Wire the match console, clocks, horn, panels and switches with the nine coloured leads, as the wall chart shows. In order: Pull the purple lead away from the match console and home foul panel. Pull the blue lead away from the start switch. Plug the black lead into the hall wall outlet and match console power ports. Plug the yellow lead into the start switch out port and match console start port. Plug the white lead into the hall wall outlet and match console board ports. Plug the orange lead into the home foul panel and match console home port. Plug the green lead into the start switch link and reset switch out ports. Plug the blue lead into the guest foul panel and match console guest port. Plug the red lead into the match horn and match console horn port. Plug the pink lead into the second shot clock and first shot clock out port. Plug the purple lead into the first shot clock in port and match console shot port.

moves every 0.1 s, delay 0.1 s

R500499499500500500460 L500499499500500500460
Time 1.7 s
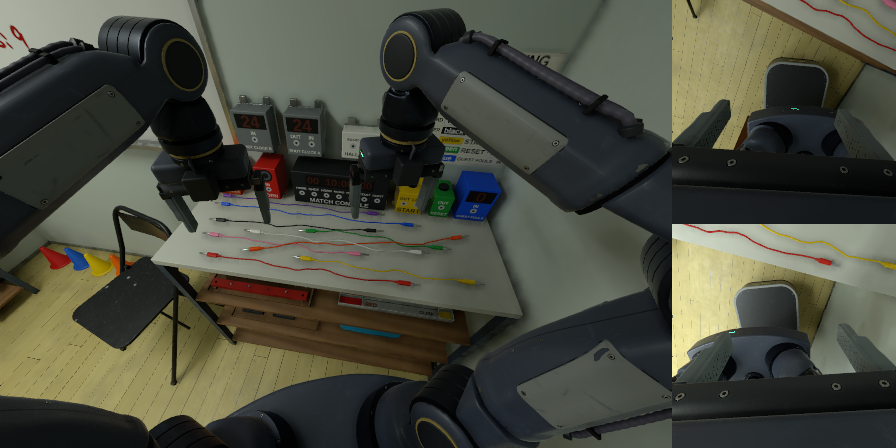C547 R524575328500600500599500515110e571537269 L456576321500600500599500515110e423536253

R503503500501500500460 L497502499501500500460
R507508502502500500460 L491508498502500500460
R515517505504500501460 L482515498503500501460
R522526508506500501460 L472523499505500501460
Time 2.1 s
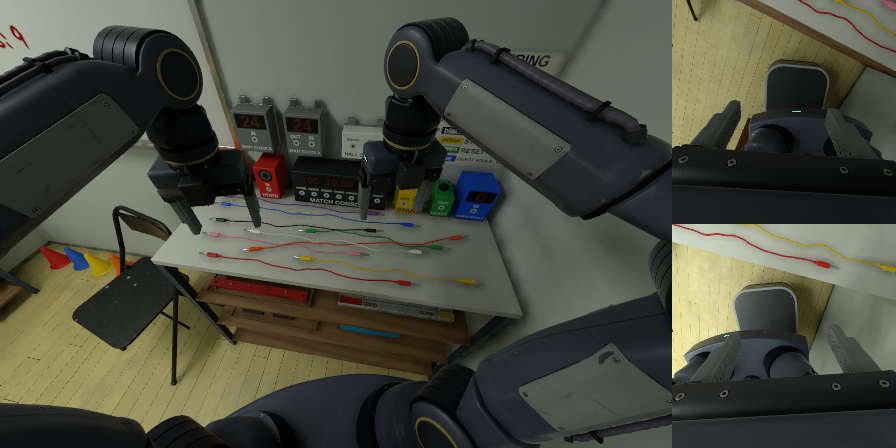C547 R526578329500600502599500515083e572537268 L453578321500600502599500515082e423537251

R528532511508500501460 L465528499507500501460
R530534512508500501460 L462530498508500501467
R530535513508500502467 L463531498508500501500
R530535513509500501500 L463531499507500502500
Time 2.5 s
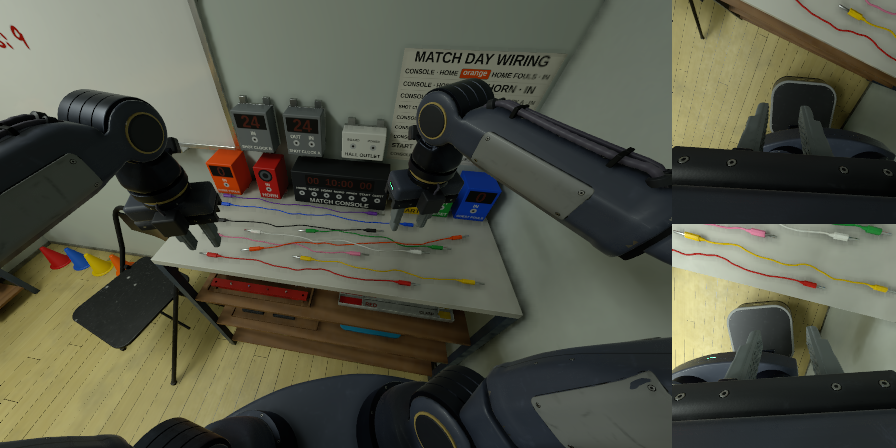C546 R538592334498599513599500515039e577539259 L438591321499599512599500515027e418538240

R531535513509500501500 L462531499507500502500
R531536513509500501500 L461532499508500501500
R530535512508500501500 L462531499508500501500
R531536513508500501500 L461531499508500502500
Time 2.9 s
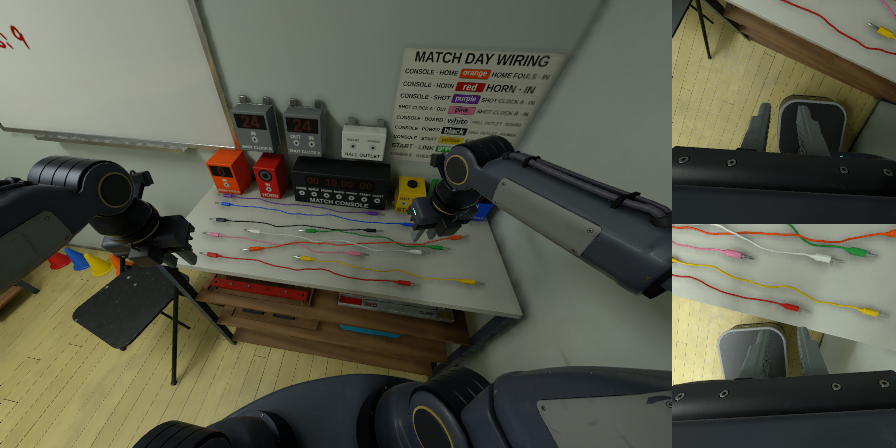C546 R552609340496597526599500515028e579540252 L421605321497597523599500515027e417539231

R530534513509500502500 L463530499507500502500
R531535513509500502500 L462531499507500501500
R531535513509500501500 L462531499508500501500
R530535514509501501500 L462532499508499502500
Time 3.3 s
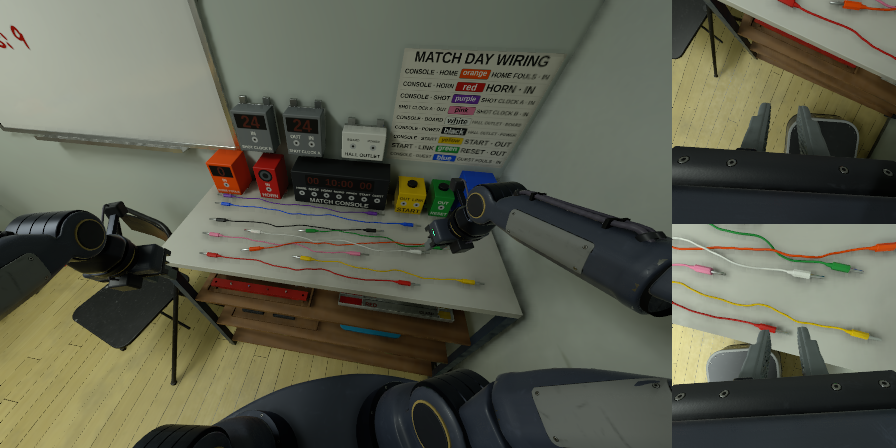C546 R565624346493593537599501516028e578539252 L404619321495594534599499515027e418539228

R528533513508500501500 L463531500507499502500
R528532512508500501500 L463530500507500501500
R524527510507500501500 L464530499507500501500
R517517507504500500500 L466528499507500501500
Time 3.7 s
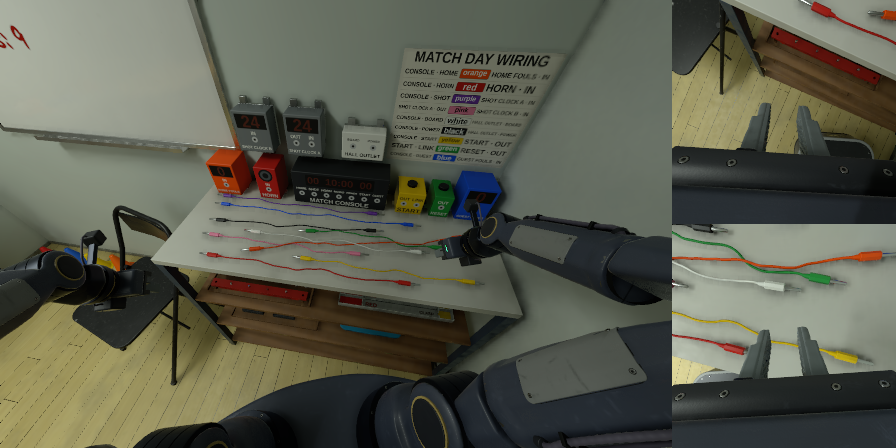C546 R578639351492587548599501515028e575538262 L388633321494590544599499515027e418538234

R510509503502500500500 L471522499506500502500
L478515498504500502500
R501500499501500500500 L488509498503500501500
L496503500
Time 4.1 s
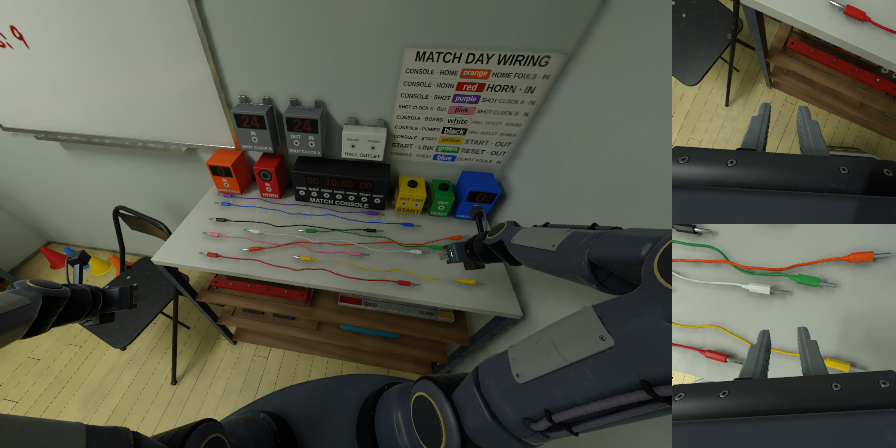C547 R581643353492586551599500515028e574538268 L377643321492586550599500516027e417538246

hold
hold
hold
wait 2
R500499499 L501498498
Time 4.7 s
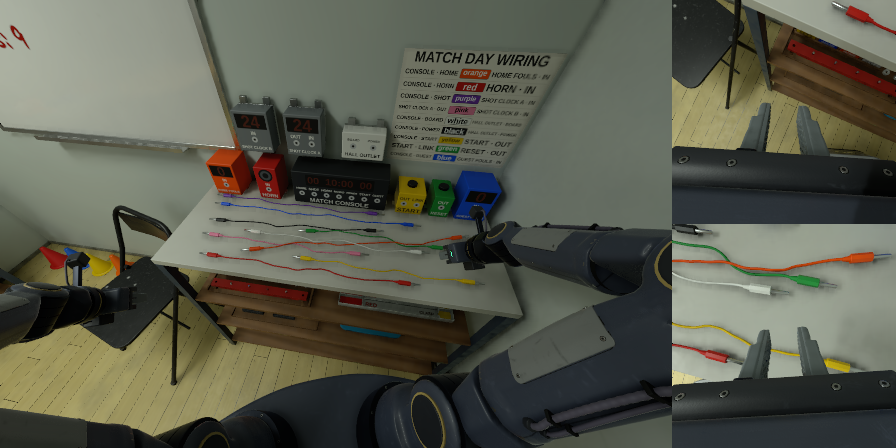C547 R581643353492586551599500515028e574538268 L376643321492586551599500516027e416539248

hold
R500499498 L501499499
hold
hold
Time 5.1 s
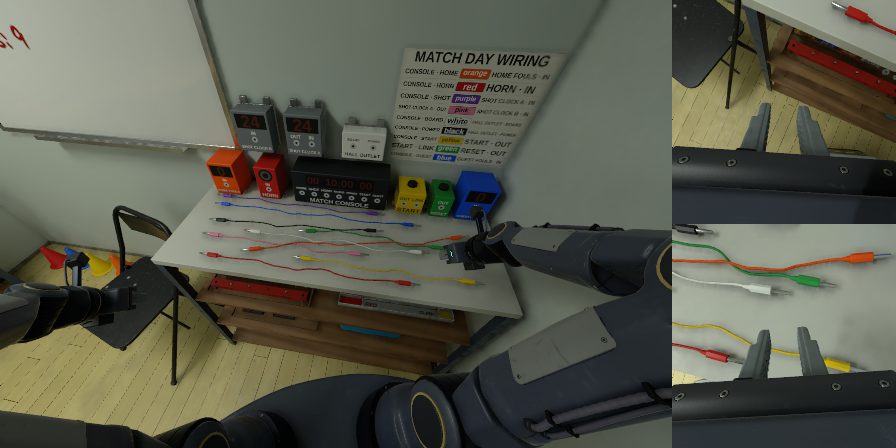C547 R581643353492586551599500515028e574538268 L376643321492586551599500516027e416538247

R500499499
R500494499e500495500 L500495499e501495501
R500486499e500487501 L500486499e501486501
R500479500e500480500 L501478499e500480499
R500475499e500478497 L501474499e501478497
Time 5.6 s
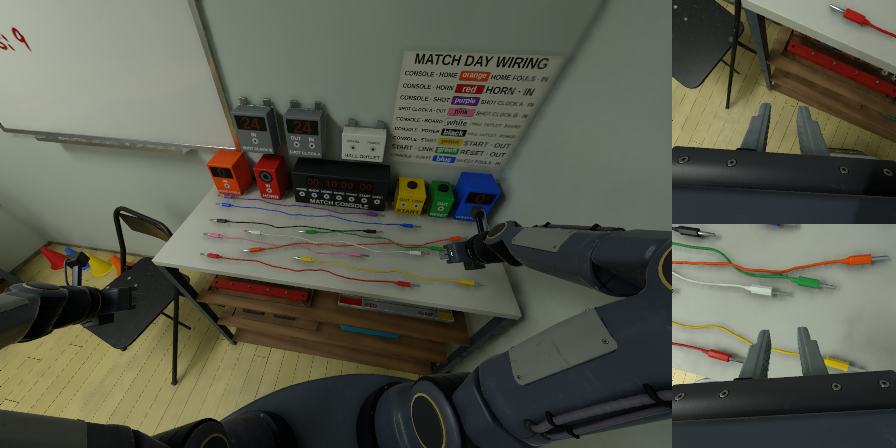C547 R581642352492586551599500515028e574538267 L376643321492586551599500516027e417538247

R501474499e500479495 L500474499e501479496
R500477499e500480498 L500477499e500480498
R500483499e500480503 L500483499e499480503
R500491499e499485506 L500491499e498485507
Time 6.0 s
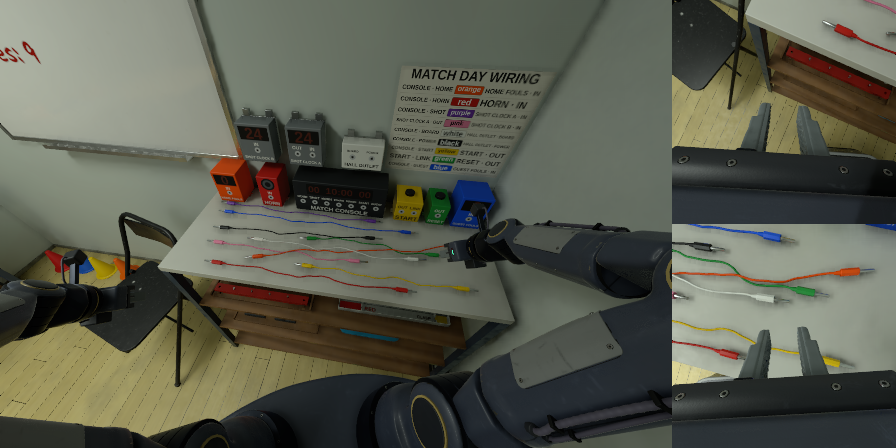C546 R581641353492586551599500515028e574538266 L376641321492586551599500516027e417538246

hold
hold
hold
hold
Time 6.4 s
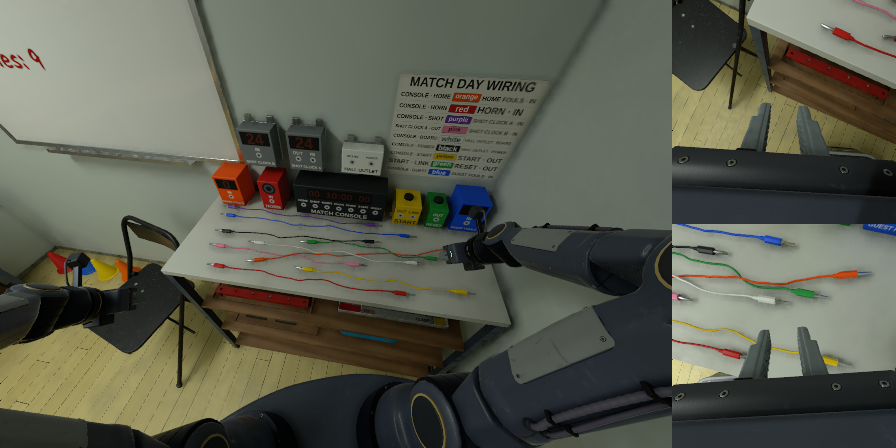C547 R581643352492586551599500515028e574538268 L376643321492586551599500516027e417538247

hold
B504503494
B514508480
B527515462
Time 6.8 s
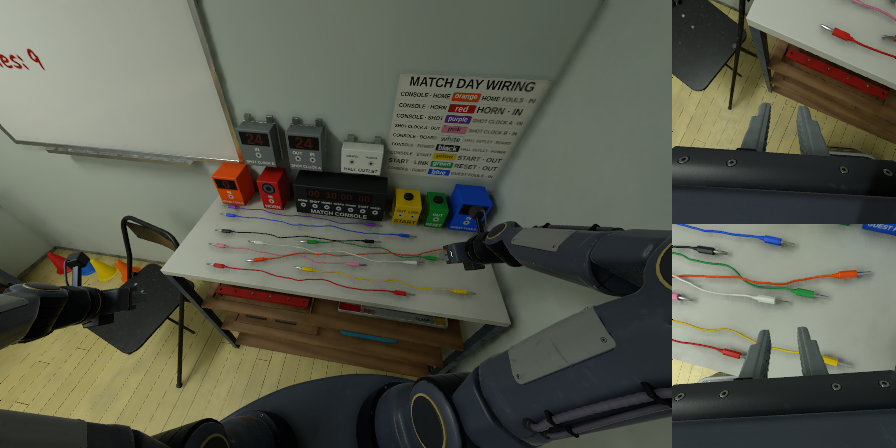C546 R581643353492586551599500515028e574538268 L376642321492586551599500516027e416538248

B537521448
B543524440
B545524437
B544523438
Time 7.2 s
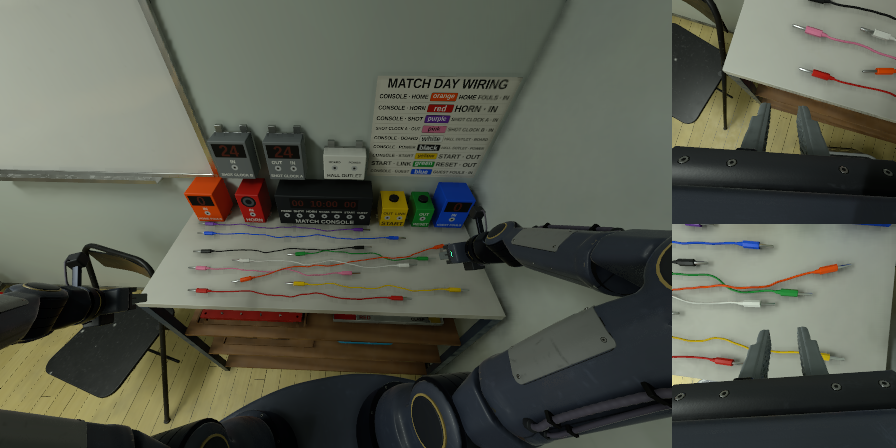C546 R581643353492586551599500515028e575538268 L376643321492586551599500516027e417538247

B537520448
B529516459
B515509477
hold
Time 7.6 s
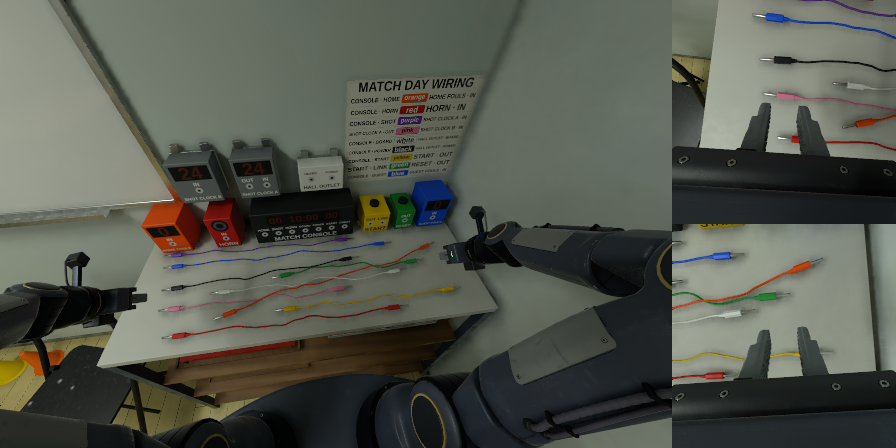C547 R582643352492586551599500515028e575538266 L377643321492586551599500515027e417538246

hold
hold
hold
hold
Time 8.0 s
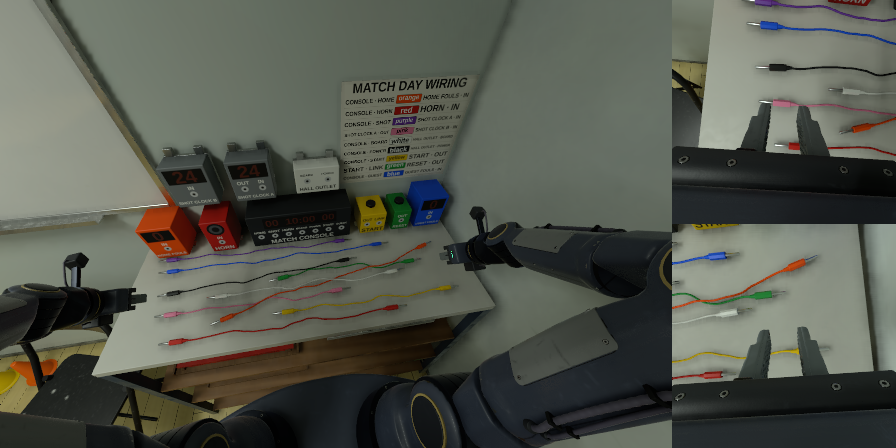C546 R581643352492585551599500515028e574538268 L376642321492586551599500516027e416538247

hold
hold
R496501501499502501485 L499500502500497499485
R489502504498506501500 L498502506499494498500
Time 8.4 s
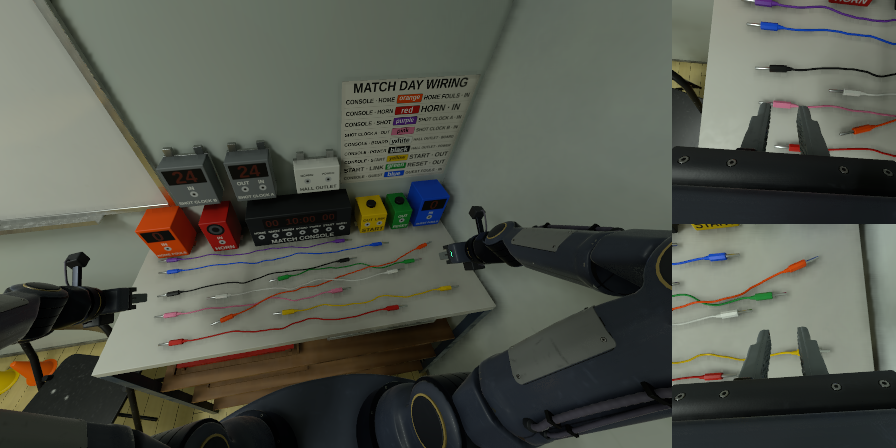C547 R581643353492586551599500515028e574538268 L376643321492586551599500516027e417538247

R481503508497510502500 L496505512497490497500
R474505511496513503500 L495506516496486495500
R470507512496515503500 L494507518497484494500
R468506513496516504500 L494508519497483493500
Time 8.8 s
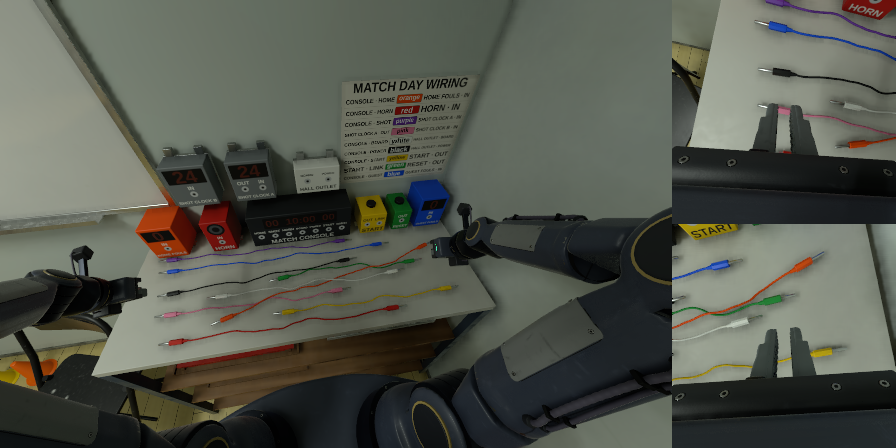C546 R573645356496588548600504502013e571538273 L375645326489588546595496530012e417539255

R468506513496517505500 L494507519498483493500
R468506513495517505500 L494507519498484493500
R467506513496516506500 L495507520499483493500
R467506513497516506500 L495507520499483493500
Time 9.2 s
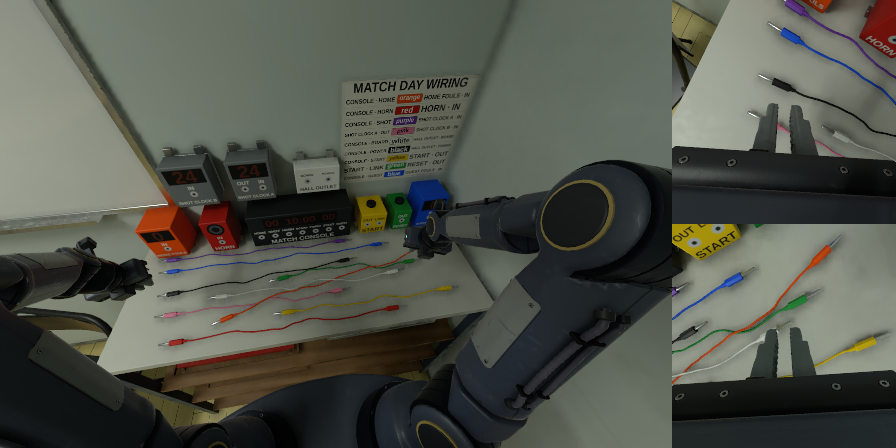C547 R559648362502591542597509477013e558537284 L372648335488591540584488554012e419542270

R467507513497516506500 L495506520499484493500
R467507513497516506500 L495507520500484493500
R467506513497516506500 L495507520501484492500
R467506513498515506500 L495507520501484492500
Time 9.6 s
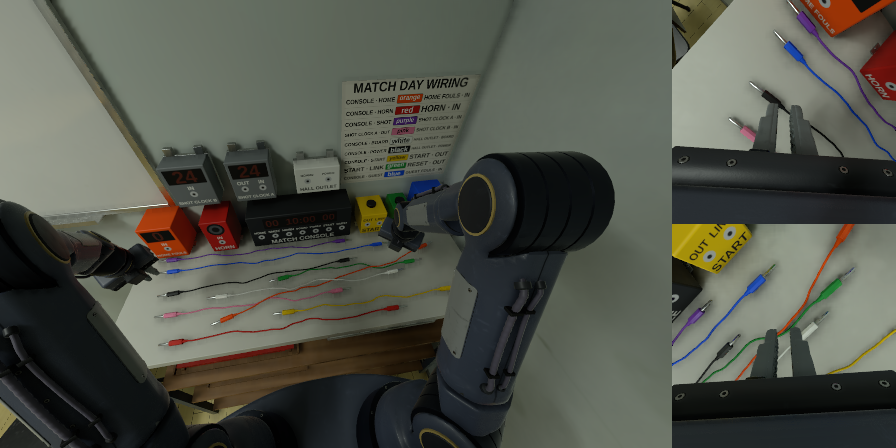C547 R545651369503593537587515453013e543540293 L370652345489593535565480573012e421547283

R467506513499515506500 L495506521502484493500
R467506514499515507500 L495506521502484494500
R468506514499515507500 L495506520503484494500
R467506514499515506500 L495506521503484493500
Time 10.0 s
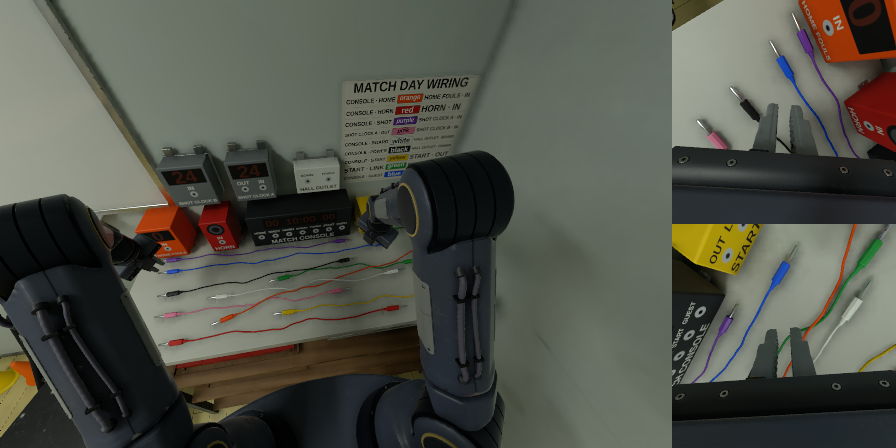C547 R530654375503594533572521434013e530545298 L367655354491593534543473586012e421554292

R467506514500515506500 L495506521504485493500
R467506514501515507500 L495507521504484494500e501518519
R468506514501515507500 L495508521504484495500e501518519
R468506515501515506500 L496511521505485495500e499518517
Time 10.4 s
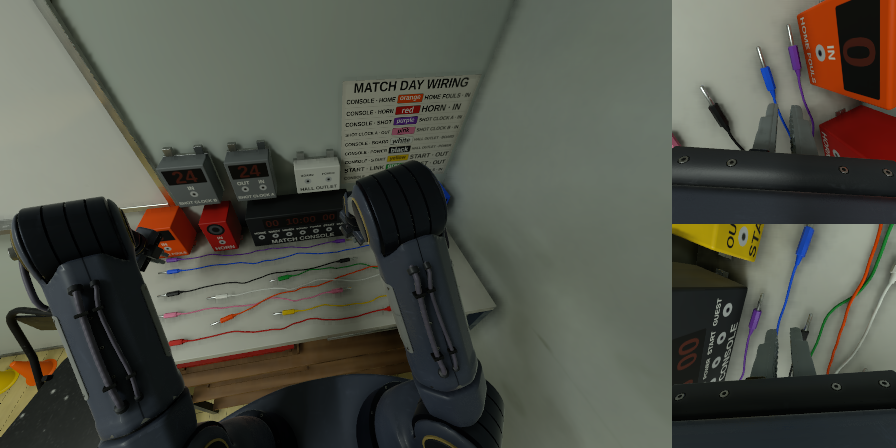C547 R515657382502595532552527419013e518551302 L365658363492593537518465592012e421561300

R470508514502514506500 L496517517506486495500
R474511513503514506500 L497522512505487496500
R482517512502514506500 L499519508504490497500
R491522511502513506500 L500513504502493498500
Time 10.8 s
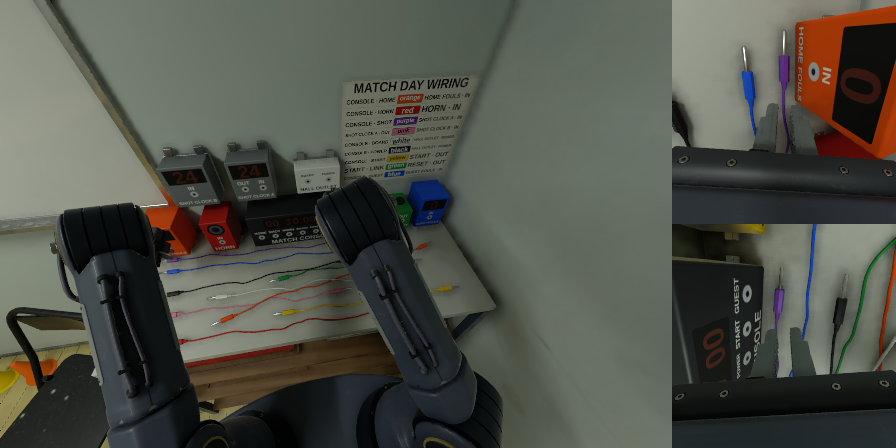C547 R502661389501594534530533410013e507559305 L363667372490591541494458591012e420569307

R496520508502510504500 L501506502
R499514504502506502500
R501506501
hold
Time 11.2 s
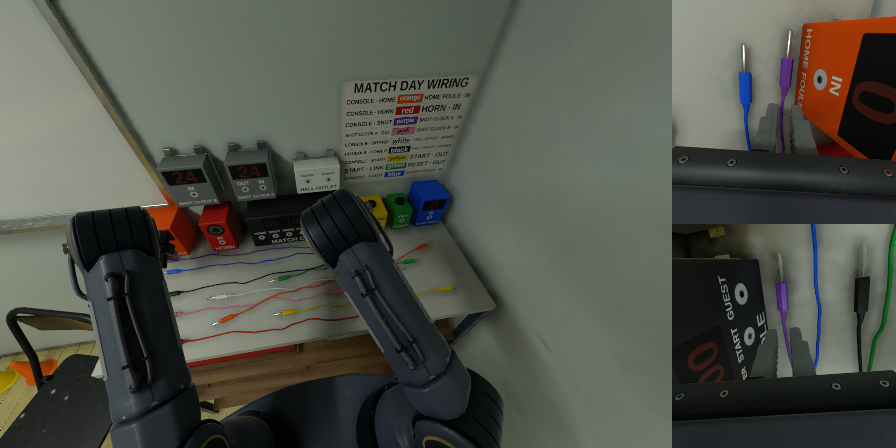C547 R499670392501593537514536408013e502566309 L363671373489590542488457589012e419571308

R501499499500500501500
L501499499
R502500499 L501500500
R501504501 L501504502
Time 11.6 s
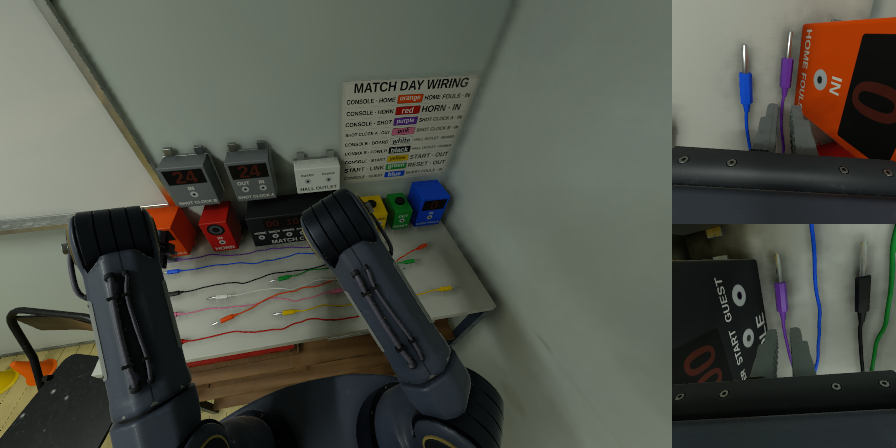C547 R499670393500593537513537408013e502566309 L363670373489590542488457589012e419571308

R500509503 L501508504
R499515506 L501514507
R499518507 L501517508
R499517506 L500516508
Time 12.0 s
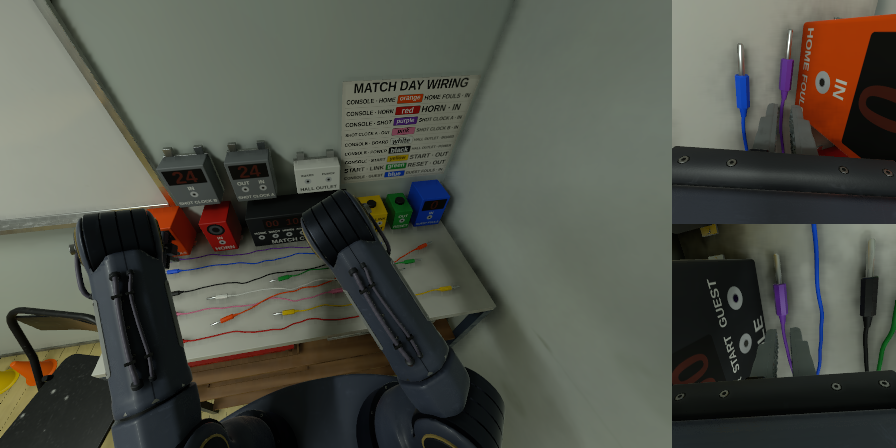C547 R498674394500593537513537408013e502570312 L363675375489590542488457589012e418575310

R499513504 L500513506
R500510503 L500509503501501501500
R501506502 L501505502
R501503501 L501502501500500500500
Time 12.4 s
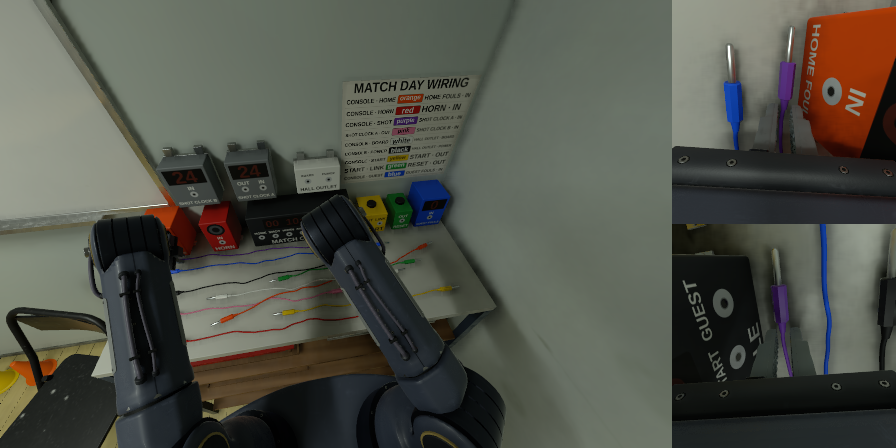C547 R498681397500593537513536408013e501575315 L362681378489590542489456589012e416580312

hold
hold
R501501500500501500497 L501501500500500500497
hold
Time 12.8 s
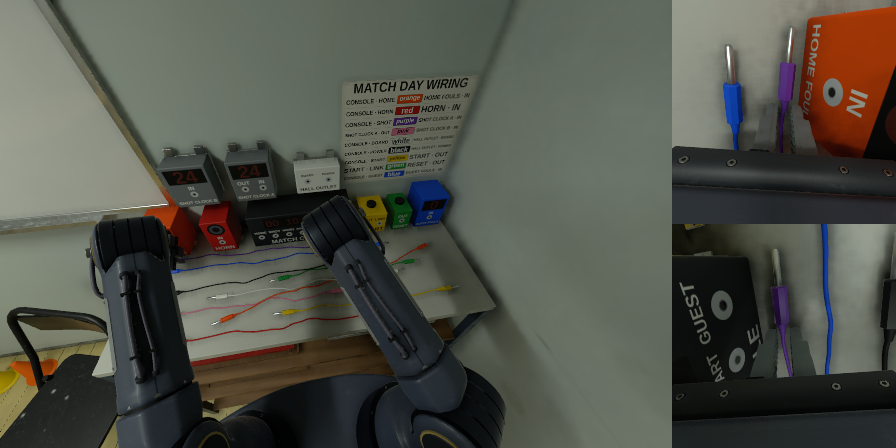C547 R497682397500593537513536408013e501575317 L362681379489590542489457589012e416581313

hold
hold
hold
R501501500501500500497 L501500500501500500497
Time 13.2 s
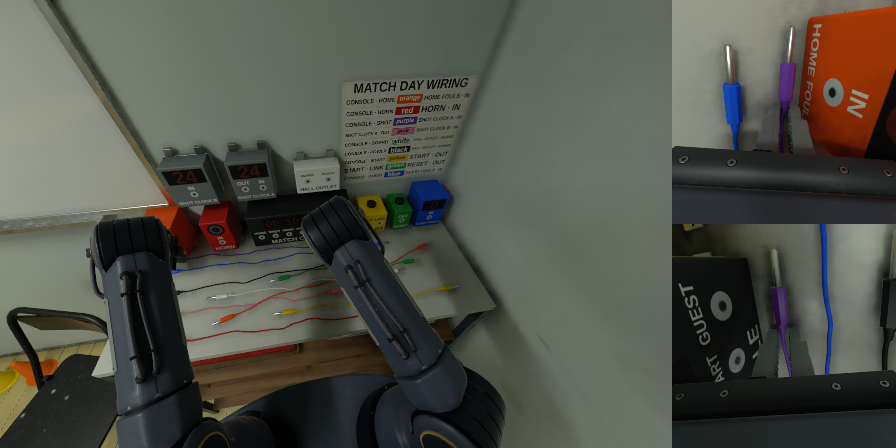C547 R498682397500593537512536408009e501576316 L362681379489590542489457589009e416581313

hold
R501500499
hold
hold
R501493498499500500500 L501493499499500500500
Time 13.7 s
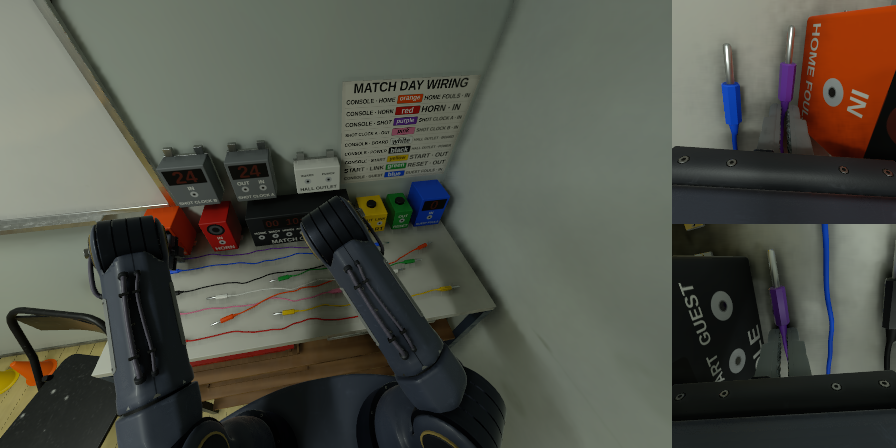C547 R497682397500593537512537408007e501576316 L362681379489590543488456589007e416581313

R502484497498500500500 L501484497498500500500
R503470494498499500500 L503470494497500500500
R506462489497499500500 L506461491496500500500
R513466486496500500500 L513464487495499500500
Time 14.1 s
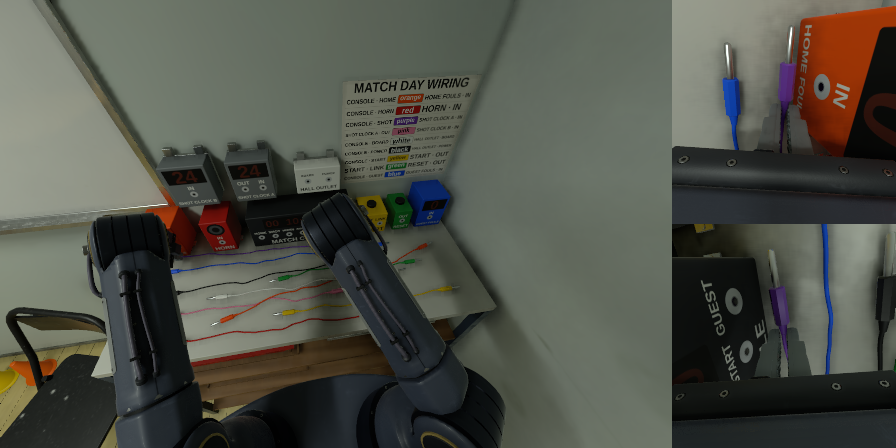C547 R498675396500594535513535407007e502571313 L363675377490591540488459590007e419577311

R521476484495500499500 L521476483494499499500
R531486480495500499500 L531486477494500499500e527480494
R538495474495500499500 L538495471495500499500
R543499469495500499500 L542498468495500499500
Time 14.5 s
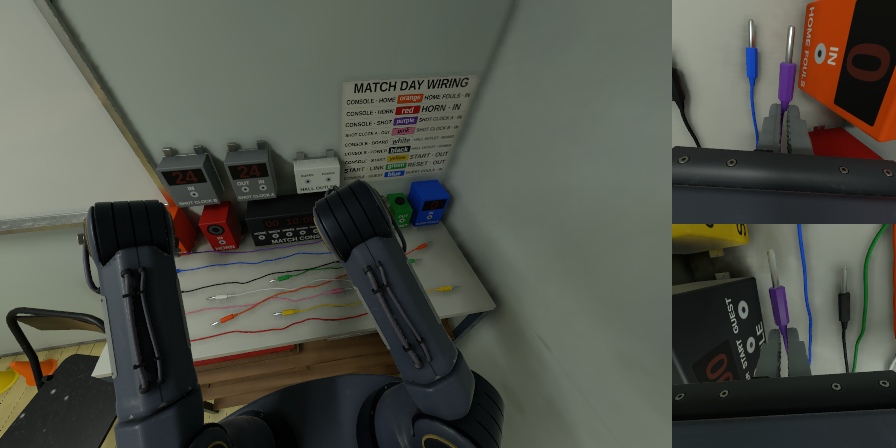C547 R506664389501596529513528405007e508561308 L371664370490594533487466593007e428567308

R543499468496500499500 L542499467494500500500
R543500467496500499500e522484493 L542499466494500500500
R542500467495500499500e522486493 L541499466494500499500
R542499467495500499500e524487494 L541499465494499499500
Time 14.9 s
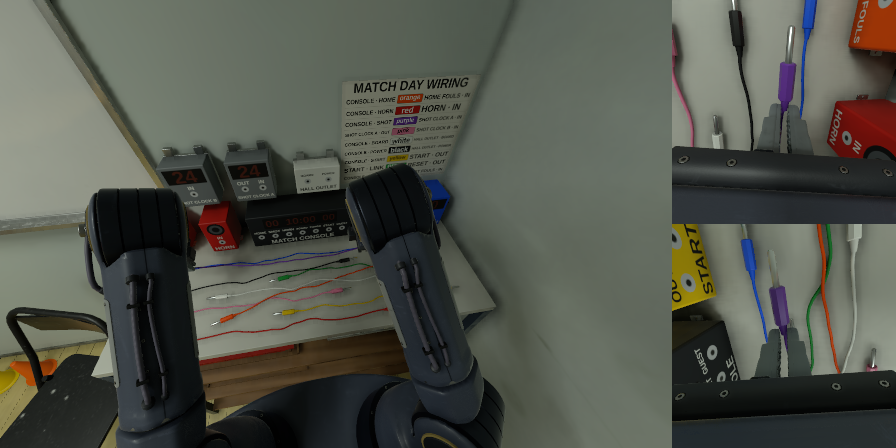C547 R525664375502597522514522403007e518552305 L389664356491596525487474596007e440556302

R543499467495500499500e526487493 L542499465494499499500
R543499466495500499500e526488493 L543499465495500499500
R542500466495500499500e525490493 L541500466495500499500
R542499466495500499500e525491493 L541500465494500499500
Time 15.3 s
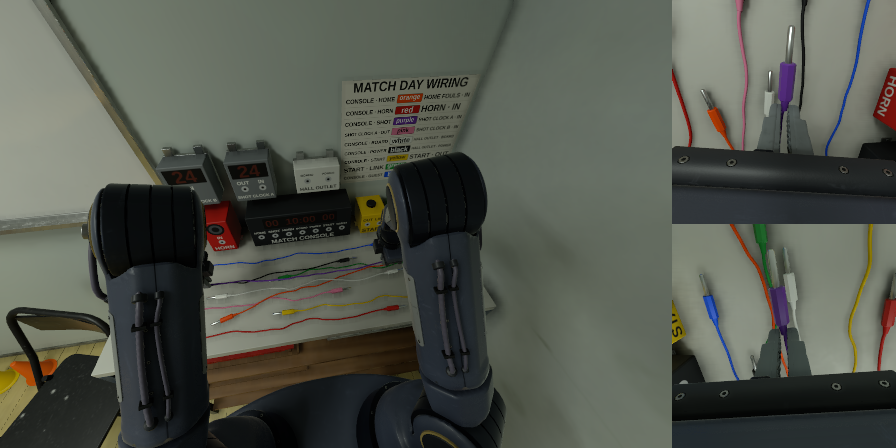C547 R543664361503599515514515402007e530546301 L407663341492598517486482597007e452549293

R543499466495499499500e525492492 L541499465494500499500
R542499466496499499500 L542499465494500499500
R541499467496500499500 L541499466494499499500
R541500468495500499500 L540500466495499499500
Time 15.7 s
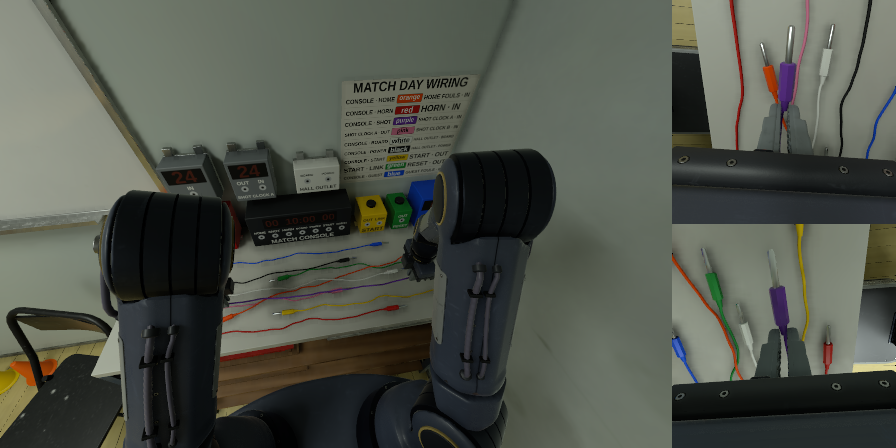C547 R561663346504600508515508401007e542542297 L425663326493599509486490599007e465545284

R539502469495500499500 L538502468495500499500
R531508474496500499500 L531508473495500499500
R521516482 L521516481
R511525491499500499500 L511526490
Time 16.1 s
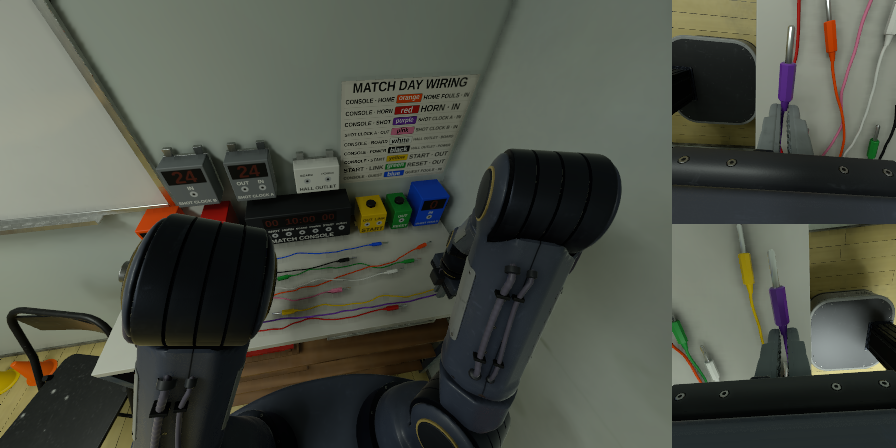C546 R577665333504600502515501401007e551541296 L441665312494600501485498599007e475544275

R504530496 L503531496499500499500
R500528499 L499528499
R499522499 L499522499500500500500
R500513498 L500513499
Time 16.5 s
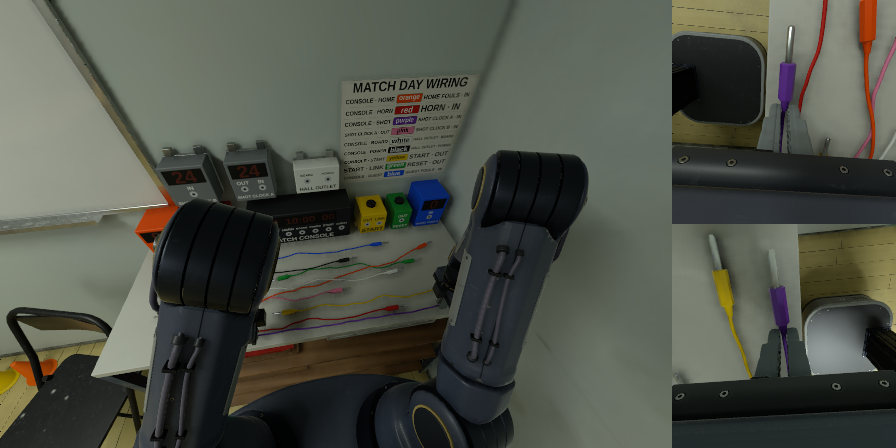C547 R580677330505600501515500401007e556547305 L444677310495600500485500599007e473548285

R500506499 L500506499
hold
L499500499
L499500499
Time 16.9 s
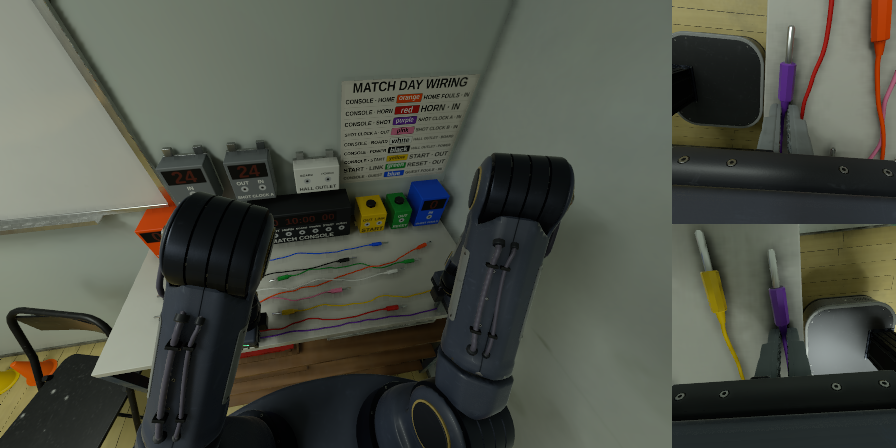C547 R580681331505600501515500401007e557550309 L444681310494600500485499599007e471550289

hold
R500499499500500500520 L499500499500500500520
hold
L500499499
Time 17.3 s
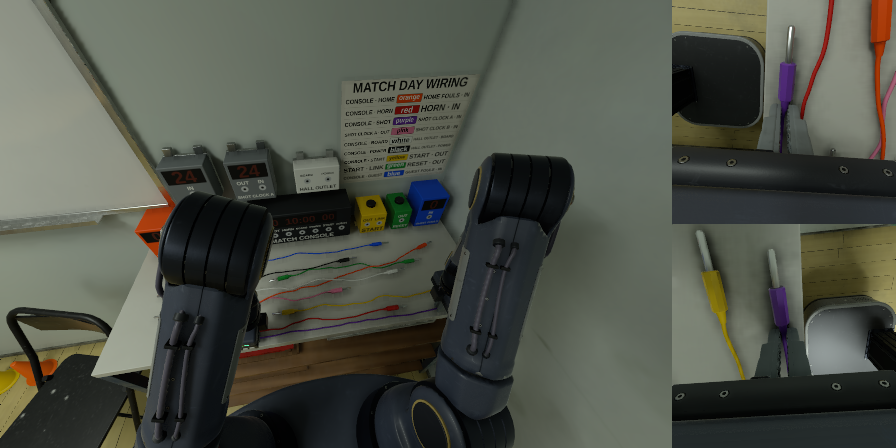C547 R580681331505600501515500401007e557550309 L444681310495600500485499599007e471550289

hold
hold
hold
R499499499
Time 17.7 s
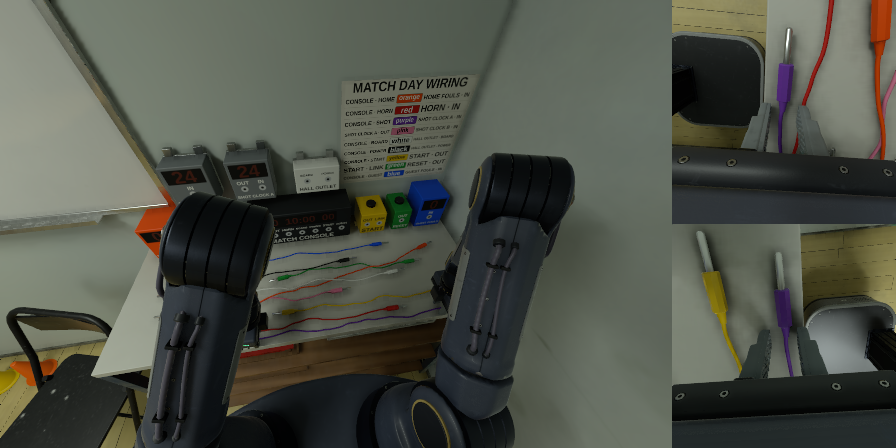C547 R580681331505600501515500401027e558550309 L444681310495600500485499599027e471550289

R499495499 L500495499
R499488499 L500489500e510496489
R498478500500500499500 L499478501500500501500e518493479
R498469503500500497500 L497469503500500502500e521492471
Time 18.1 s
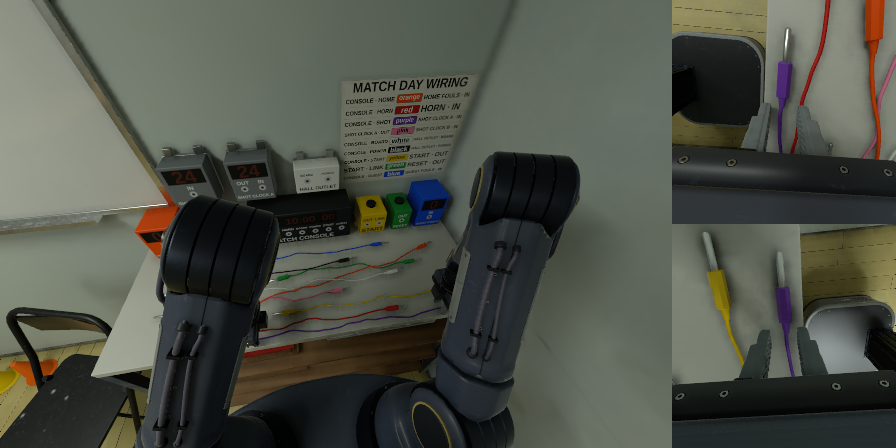C547 R580678331505600501515500401027e556548307 L444678310494600500485500599027e473550287

R494466510501500496500 L491467508500500503500e518494475
R489471518501500495500 L482472513499500504500
R482481528501500494500 L470482519499500504500
R475489536501500494500 L460491524499500505500
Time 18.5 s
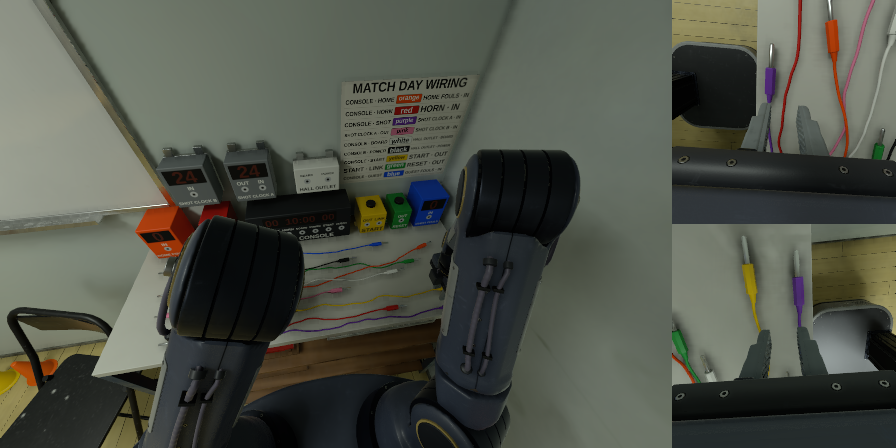C546 R577665337511599502515500401027e546543299 L439665315490599499485499599027e480547277

R471494540501500494500 L455496526499500505500
R471496540501500494500 L455497526500500505500
R471496540501500495500 L454497526500500505500
R471496540501499495500 L456497526500500505500
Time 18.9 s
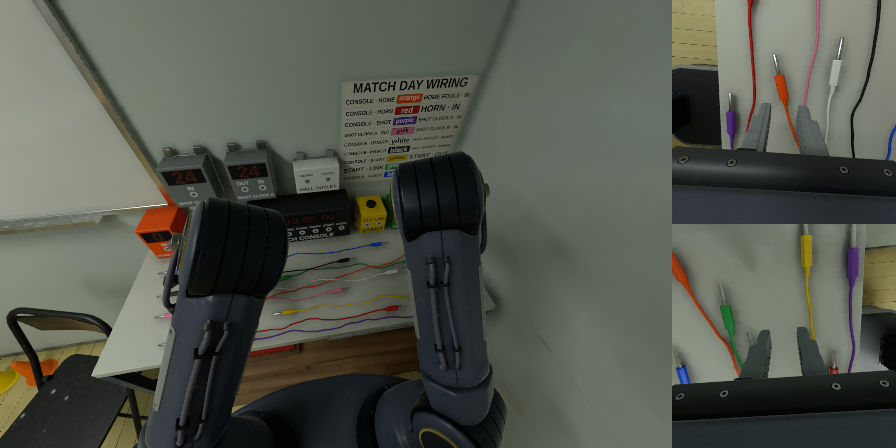C547 R565663355520598503515500401027e530548304 L420663327482598498485499599027e474551288

R471496541502499494500 L456497526499500505500
R472496540502500494500 L455497526499500505500
R472496540501500495500 L455497526500500505500
R472497539501500495500 L456497526500500505500
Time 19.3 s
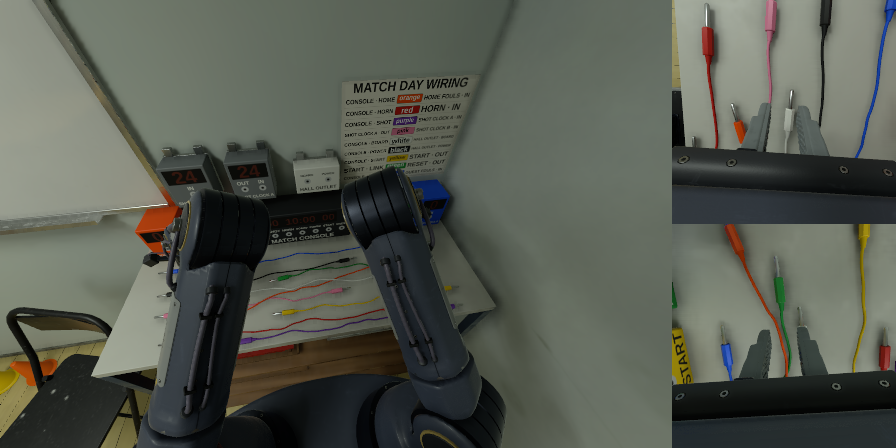C547 R553661373529596504515500401027e516557310 L400662339475597496485500599027e466558300

R474500537502500495500 L456497526500500505500
R478504533502499495500 L456497526500500505500e477524523
R485512526501499494500 L455497526500500505500e475526522
R493519517501500495500 L457498525500501505500e473526519
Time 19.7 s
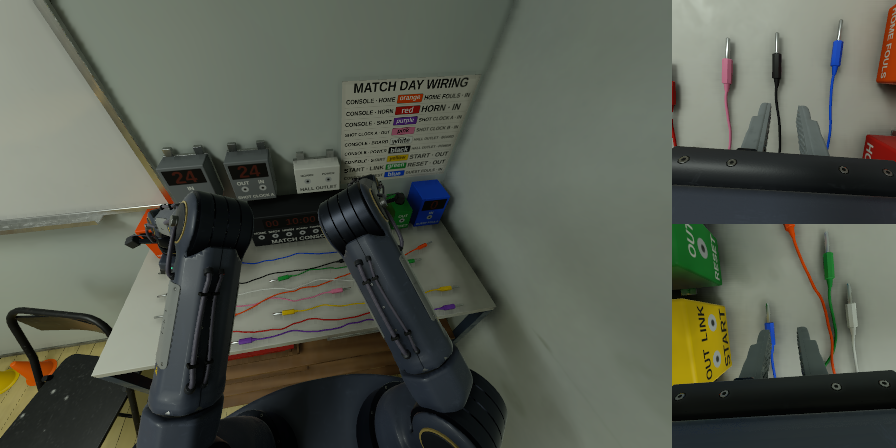C547 R542662389537593506516500401027e508569316 L381661351469595495485500599027e456567310

R498519510501500497500 L460500524499501505500e473528518
R500514505501500498500 L464503523499500505500e475529516
L474512519500500505500e482529514
R500501500 L485520514501500504500
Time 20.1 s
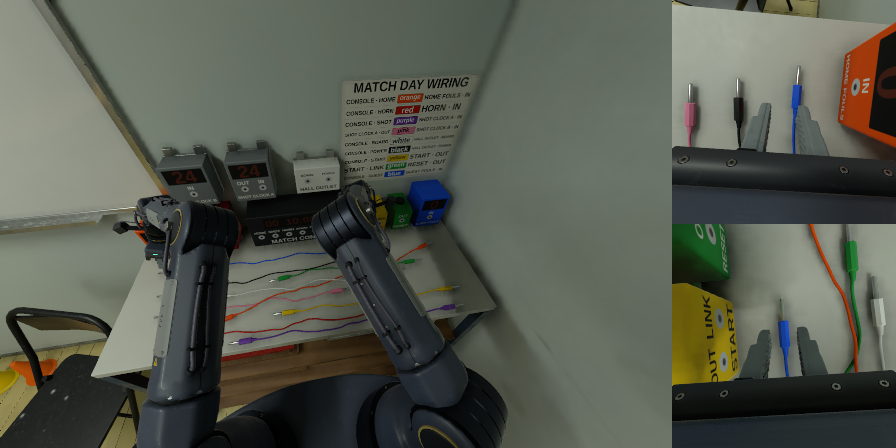C547 R541670393541591506516500401027e505579321 L364662362462592494485500599027e445578318

R501499499 L495518508501500503500
L499513504500500503500
L501506501
L501501500
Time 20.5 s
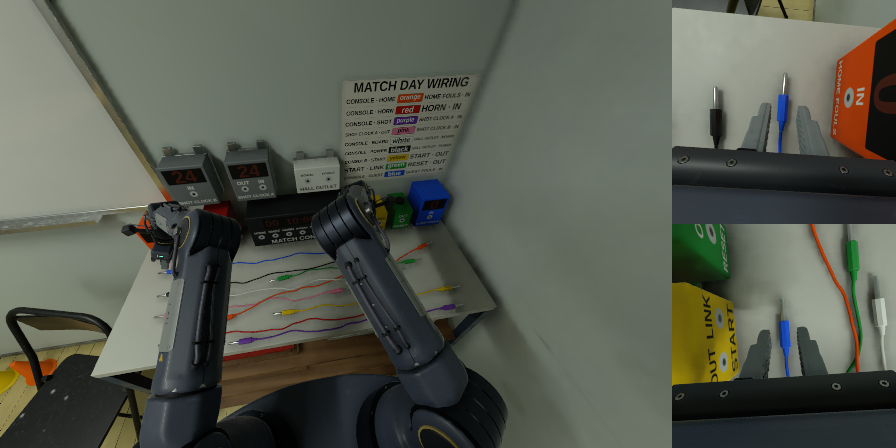C547 R541669393541591507516500401027e505579321 L361669365458590494485500599027e442587322

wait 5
R501499499
hold
hold
R500505499500499500497 L500504499500500500497
R500511499500498500500 L500510499
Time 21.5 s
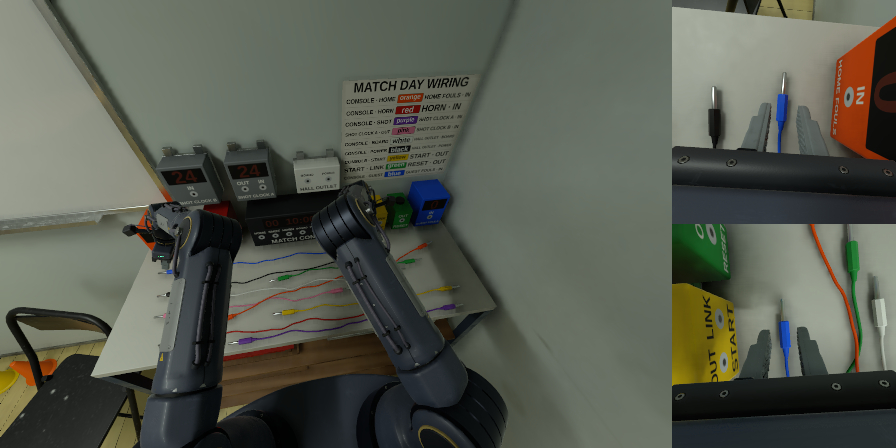C547 R541669394541591507516500401027e505579321 L361670365458590494485500599027e442587322

R499516500500497499500 L501516499
R499520500500496499500 L501520499
R499519499500497500497 L500519498
R500515499 L500514499500499499500
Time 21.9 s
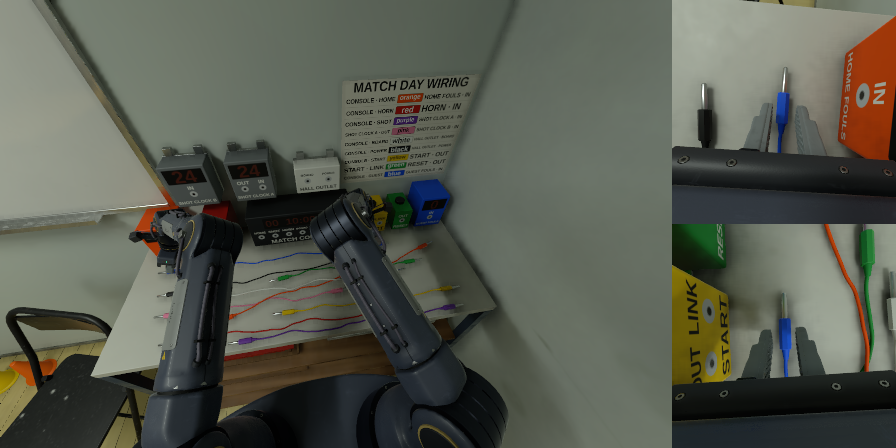C547 R540677394542590508521499402021e504582322 L361677365458590494485500599024e441591323

R501510499 L502510499
R501507499 L501506499500500500497
R500503499 L501502498
hold
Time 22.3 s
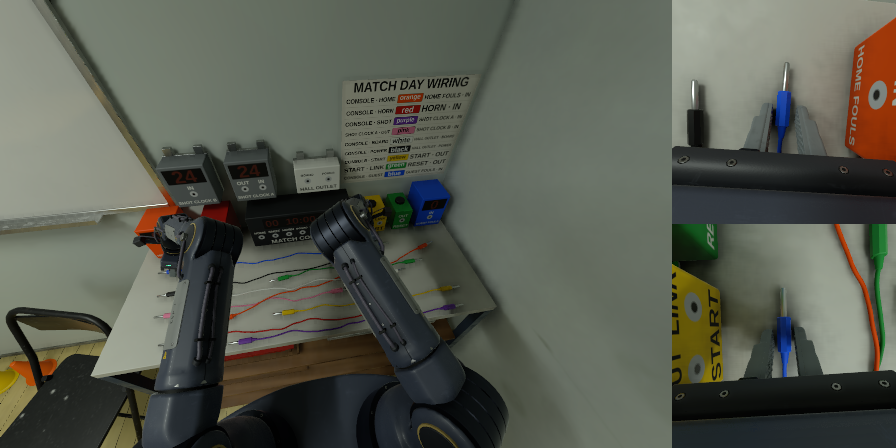C547 R540682394542591509521500402021e503585324 L361682365458591493485500599024e440594324

hold
L500499500
hold
hold
